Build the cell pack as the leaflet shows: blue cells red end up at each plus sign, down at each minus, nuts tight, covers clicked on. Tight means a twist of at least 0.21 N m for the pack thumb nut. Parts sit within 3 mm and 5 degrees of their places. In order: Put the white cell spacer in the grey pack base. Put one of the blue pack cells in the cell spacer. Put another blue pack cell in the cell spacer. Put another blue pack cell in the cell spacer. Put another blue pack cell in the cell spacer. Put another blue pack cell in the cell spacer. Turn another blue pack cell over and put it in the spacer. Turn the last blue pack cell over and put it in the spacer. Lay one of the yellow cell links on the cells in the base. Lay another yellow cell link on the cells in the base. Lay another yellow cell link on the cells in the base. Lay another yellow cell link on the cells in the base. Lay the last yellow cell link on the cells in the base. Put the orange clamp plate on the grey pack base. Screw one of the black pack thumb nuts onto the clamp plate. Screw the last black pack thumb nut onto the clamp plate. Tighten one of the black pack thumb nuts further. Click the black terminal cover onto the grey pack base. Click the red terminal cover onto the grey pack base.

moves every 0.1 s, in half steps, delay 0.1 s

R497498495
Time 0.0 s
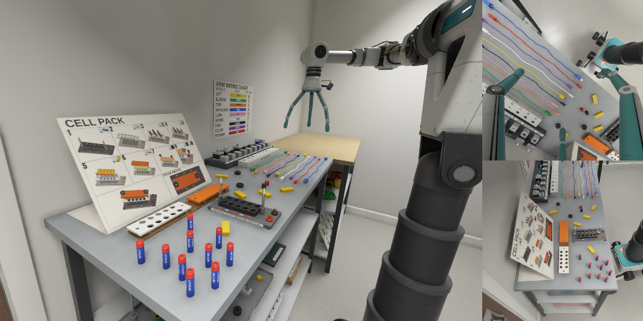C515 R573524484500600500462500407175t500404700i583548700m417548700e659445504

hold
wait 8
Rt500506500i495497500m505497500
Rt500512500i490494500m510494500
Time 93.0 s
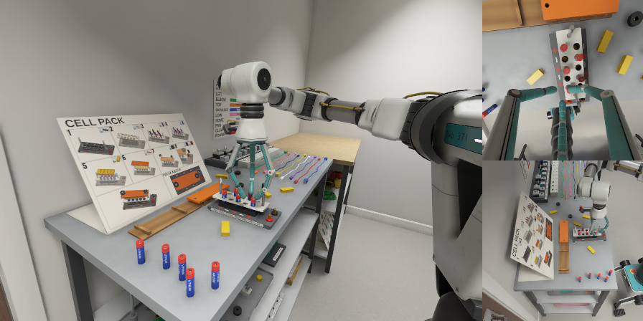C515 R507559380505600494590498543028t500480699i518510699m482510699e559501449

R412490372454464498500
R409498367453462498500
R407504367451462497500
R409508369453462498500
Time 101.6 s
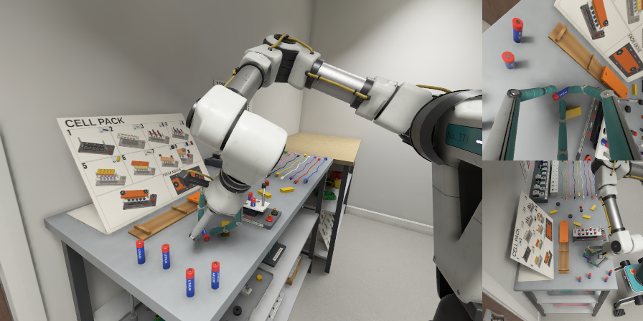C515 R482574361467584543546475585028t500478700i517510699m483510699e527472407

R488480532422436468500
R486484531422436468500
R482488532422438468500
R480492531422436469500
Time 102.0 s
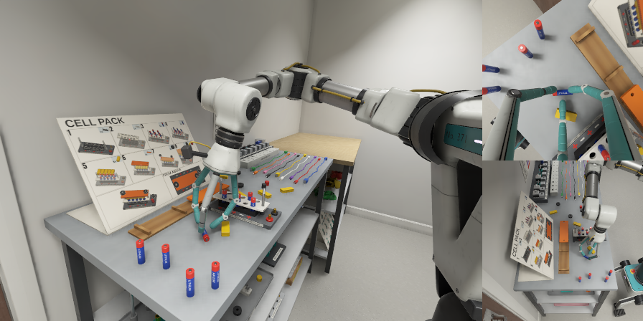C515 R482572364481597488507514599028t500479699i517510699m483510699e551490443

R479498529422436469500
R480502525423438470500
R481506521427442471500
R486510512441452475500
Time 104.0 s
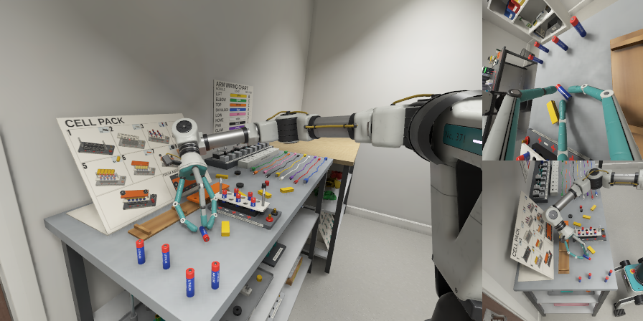C515 R480577367530567432473574561028t500479699i517510699m483510699e545521439

hold
hold
Rt500502500i499500500m502500500
Rt500504500i497499500m504499500
Rt500504500
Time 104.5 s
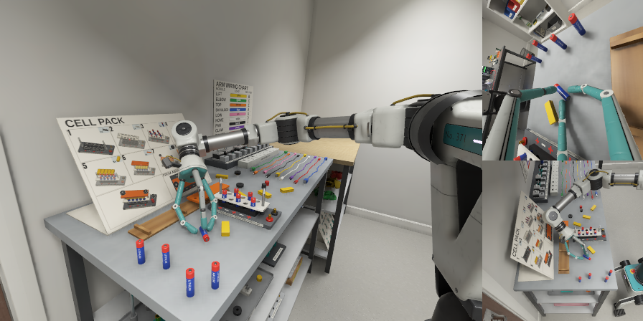C515 R480577367530567432473574561025t500480699i517509699m484508699e545521439

Rt500504501i497499501m503499501
Rt500504501i497499501m503499501
Rt500501500i499500500m501500500
Rt500505498i494497498m506497498
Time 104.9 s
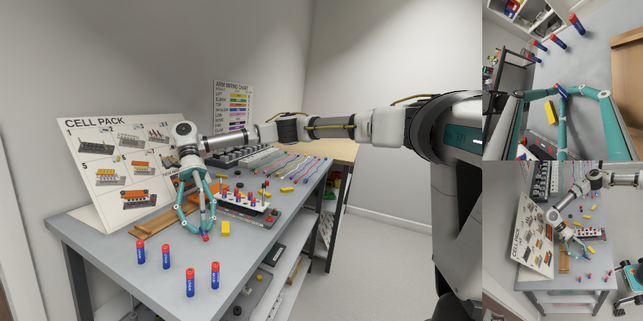C515 R480578367530567432473574561016t500486700i513507700m488507700e545522439

Rt500501500i498499500m501500500
Ri498499500m501500500
Ri498500500
Ri497500500
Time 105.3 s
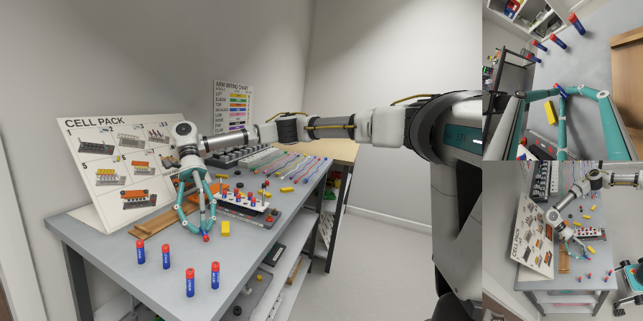C515 R480578367530567432473574561014t500487700i513506700m488506700e545522439

Rm502500500
hold
Ri497500499m503500499
hold
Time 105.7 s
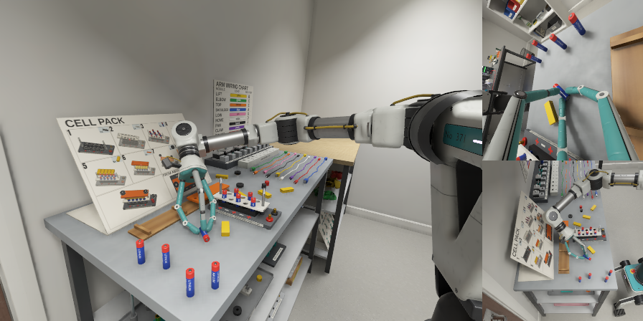C515 R480578367530567432473574561014t500487700i512506700m487507700e545522439

R503490497506500502500m504500499
R504472495513500504500i497500499e501466504
R505458489529500513500m504499499
R507452483548500521500i496500499
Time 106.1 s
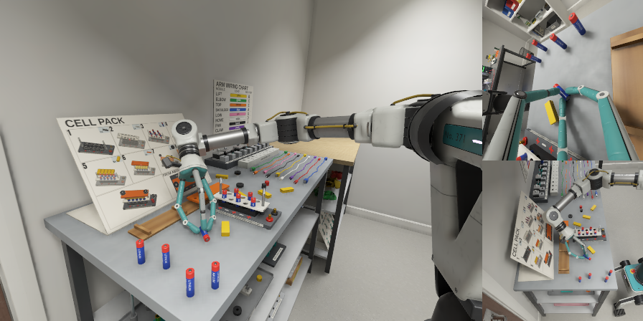C515 R480577367529569433472573563014t500487700i512507700m488507700e545520439

R511458476565500528500
R513462473575500534500
R513470471579500535500i496499499
R511474470581500537500m505499499
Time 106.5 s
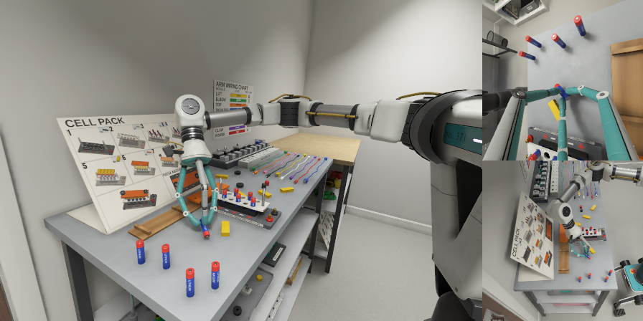C515 R481572366519589458464546581014t500487700i512507700m488507700e545504440

R513480471581500536500m505499498
R511484470581500537500e451378409
R514488469581500536500
R514492469582500538500i495499498
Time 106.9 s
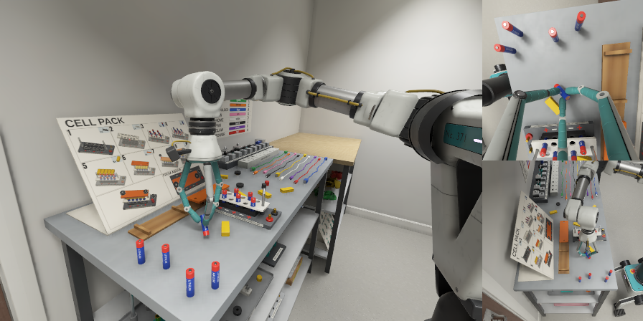C515 R481569364498600506460493591014t500487700i512507700m488507699e536480425

R513500471581500536500m505499499
R512506474577500534500
R509516478565500528500
R507524483546498520500
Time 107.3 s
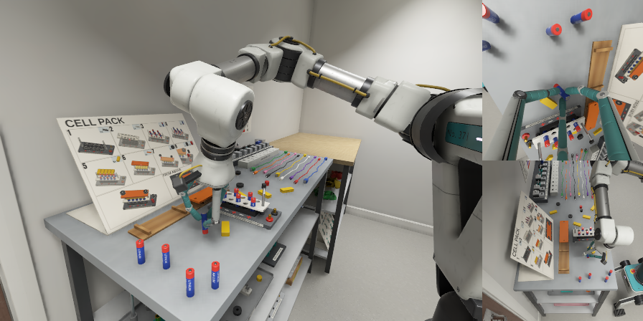C515 R482569362480585548465448578014t500487700i512506699m488507700e525469400

R505524491527500513500i495500499
R503518497m506498498
R503508499505500504500
hold
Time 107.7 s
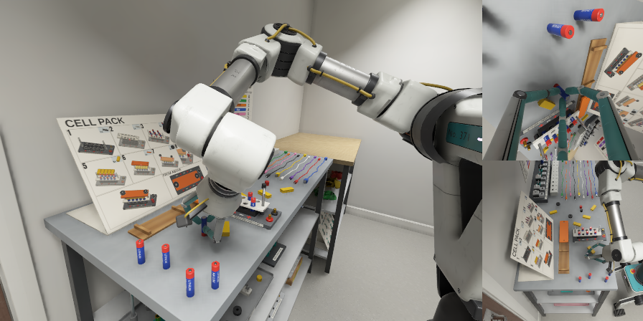C515 R482571362474575561470433568014t500487700i512507699m488507700e521470390

hold
hold
Rt500498500i497501499m504499499
Rt500493500i502504499m499502499
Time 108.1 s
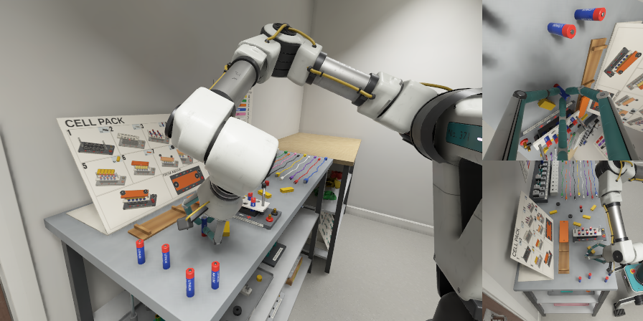C515 R482572362473574561470433568014t500487700i512507699m488507700e521470390

Ri503504499m497503499
Ri503503499m497503498
Ri503501500m496502500
Ri503500501
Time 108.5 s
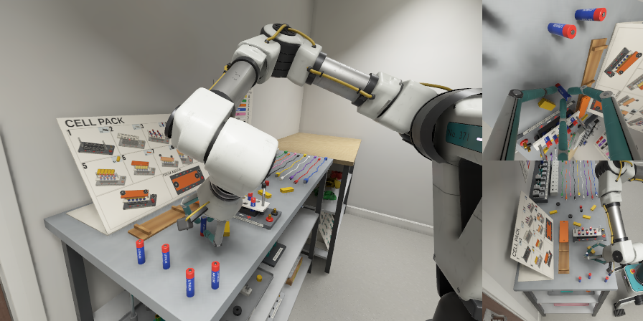C515 R482572362473574561470433568024t500480700i515511698m486510698e521470390

Ri502499501m498500501
Rm499500501
hold
hold
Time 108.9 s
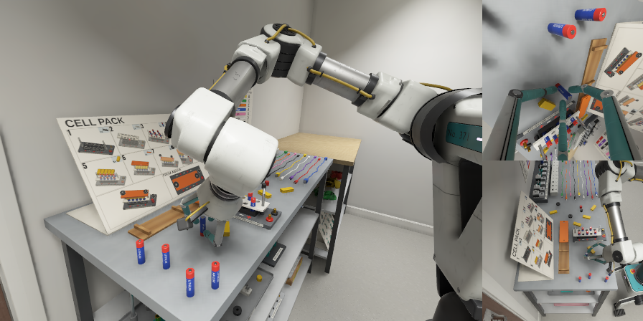C515 R482572362473574561470433568027t500480700i518510699m483510699e521470390

R499494502487504496500
R498490508469510491500
R495484517447516482500
R493482523430520476500
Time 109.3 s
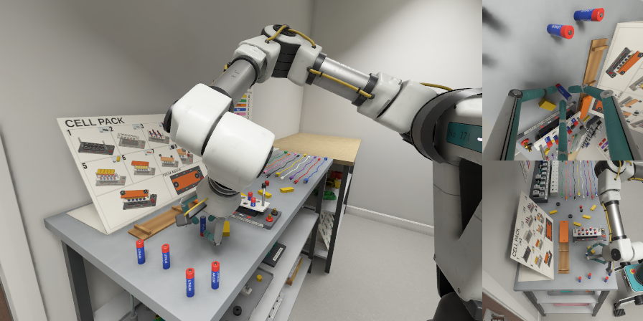C515 R482571362477580555470440574027t500480700i517510699m483510699e524471400

R490480526420524475500
R489480528420524475500
R491484522431520479500
R493488517448516484500
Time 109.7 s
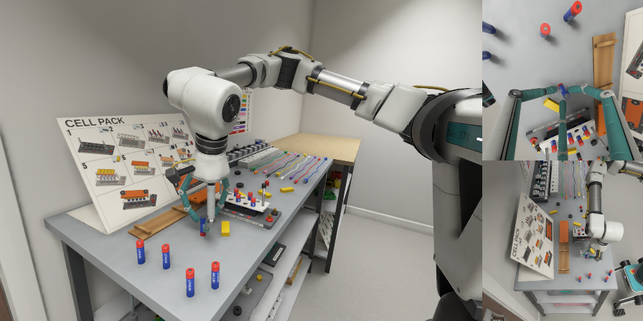C515 R482570364492597524474475593027t500480700i517510699m483510699e533477420

R496492507469510491500
hold
hold
hold
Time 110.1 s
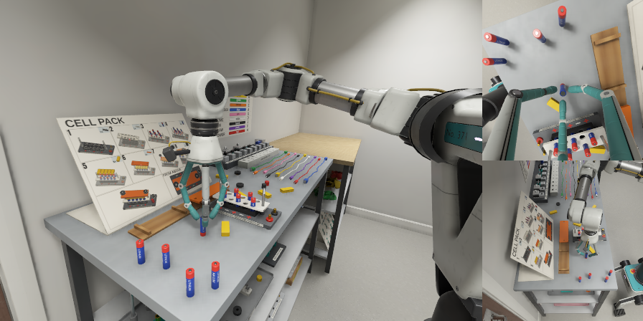C515 R482569365500600501480499598027t500480700i517510699m483510699e539485430

hold
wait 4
R497498497499500502500
R495498496
R495498496497500501500
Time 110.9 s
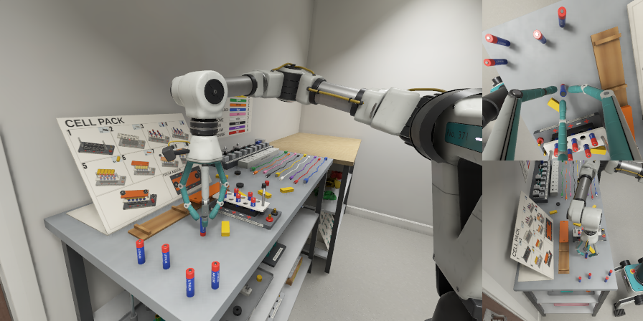C515 R481569365500600500480500598027t500480700i517510699m483510699e539485431

hold
hold
hold
Rt500504499i498499500m502498500
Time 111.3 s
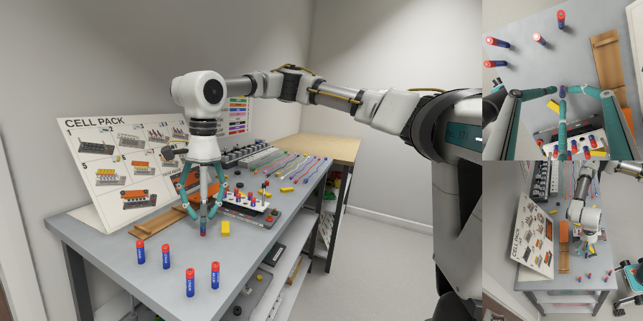C515 R480569365500600499480501598027t500480700i517510699m483510699e539485431

Rt500506499i496498500m504497500
Rt500506500i496498500m504497500
Rt500504500i496498500m504498500
Rt500504500i496497500m504498500
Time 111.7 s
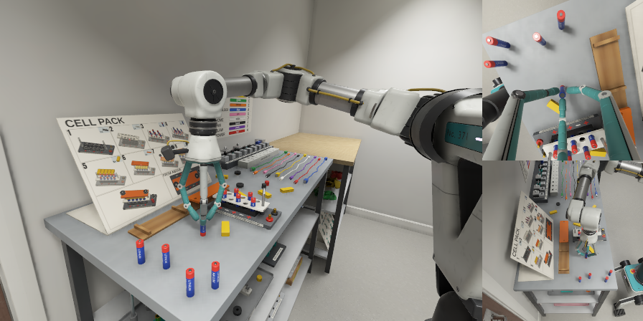C515 R480569364500600499480501598016t500487699i513508699m487507699e539485431

Rt500505500i496497500m504498500
Rt500505500i496497500m504497500
Rt500503499i496498498m504497498
Rt500507496i489494495m511493495
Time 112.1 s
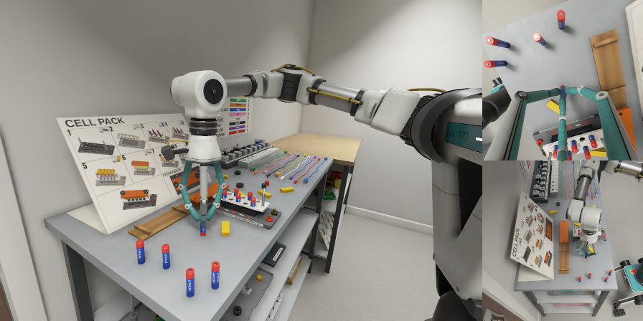C515 R481569364500600499480501598011t500490700i511506700m489506700e539485431

Rt500512494i483490492m517490492
Rt500513495m518491493
Rt500512496m517491493
hold
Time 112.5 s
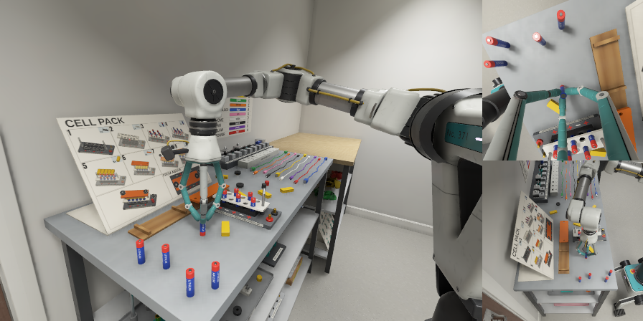C515 R480569365500600499480501598009t500491698i510506699m490506699e539485431

Rt500511496
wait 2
R501474498
R503448503
R511420531502504501500e532462518
R525410562502508501500e557462540
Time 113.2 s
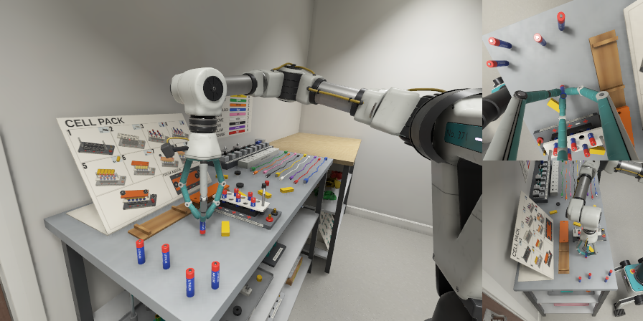C515 R480565365500600499480501598009t500491698i510506699m490506699e541482431

R536418599500512500500e580470558
R546432623501514498500e595484571
R549452639501516498500e604500576
R553470642501518498500e604508570
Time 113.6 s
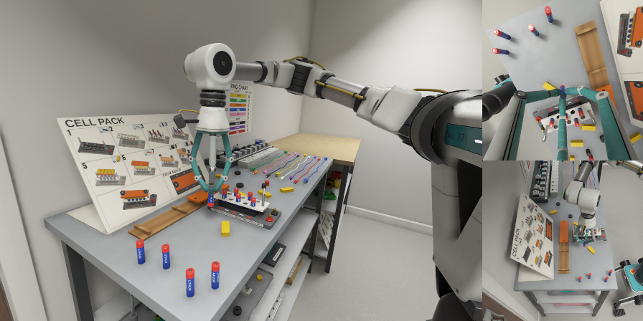C515 R485554378499600500486500599009t500491698i510506699m490506699e551478439

R548494630501518498500i483491493m518491492
R541516611503514499500
R528532573503510499500
R515540538
